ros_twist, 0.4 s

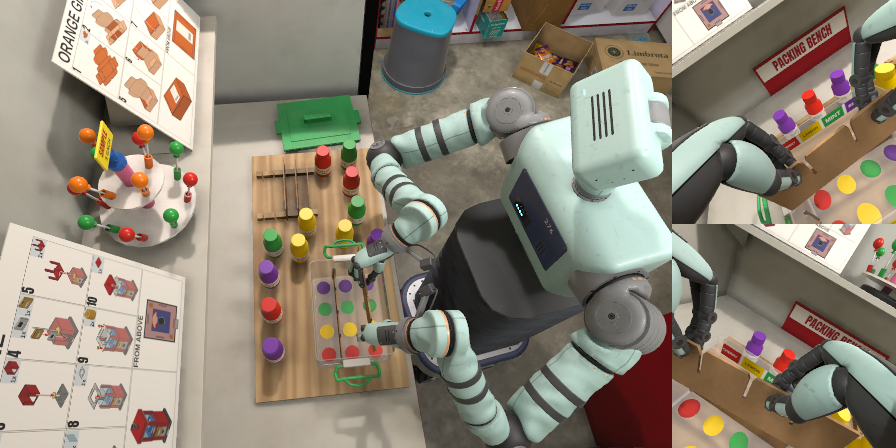R 471 13 214, 15 31 -94, 98 -15 10, 0, tips 13 32 104, 19 43 105, 3 44 104. L 481 118 211, -4 -25 -97, -99 11 1, 0, tips 12 -34 105, 18 -46 105, 4 -46 105. Base. Camera 617 286 1109, -12 -42 -90, -97 25 1

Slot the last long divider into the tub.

right_twist: {linear: {x: 0.003, y: 0.007, z: -0.041}, angular: {x: 0.06, y: -0.01, z: 0.00}}
right_gripper: {position: 0.000}
right_thumb: {thumb_x: 0.000, thumb_y: 0.000, thumb_z: 0.000}
right_index: {index_x: 0.000, index_y: 0.000, index_z: 0.000}
right_middle: {middle_x: 0.000, middle_y: 0.000, middle_z: 0.000}
left_twist: {linear: {x: 0.003, y: 0.008, z: -0.035}, angular: {x: 0.05, y: 0.00, z: 0.00}}
left_gripper: {position: 0.000}
left_thumb: {thumb_x: -0.001, thumb_y: -0.005, thumb_z: -0.001}
left_index: {index_x: 0.000, index_y: 0.005, index_z: -0.003}
left_middle: {middle_x: 0.000, middle_y: 0.000, middle_z: 0.000}
cmd_vel: {linear: {x: 0.000, y: 0.000}, angular: {z: 0.000}}
